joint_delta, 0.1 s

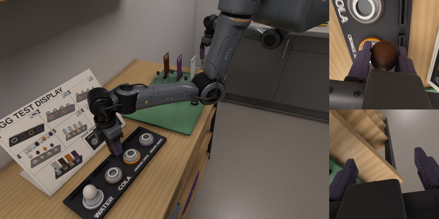R joints 17 -3 -11 80 -1 -97 12, 523 -148 92, 0 0 -100, 0 -100 0, 94. L joints 2 10 72 92 6 -102 19, 163 674 105, 0 -1 -100, 99 13 0, 41. Torso joints 606. Base. Camera -367 797 680, 65 -43 -63, -58 -81 -4

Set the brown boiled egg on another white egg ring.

L500531549450494525470496 B500500500
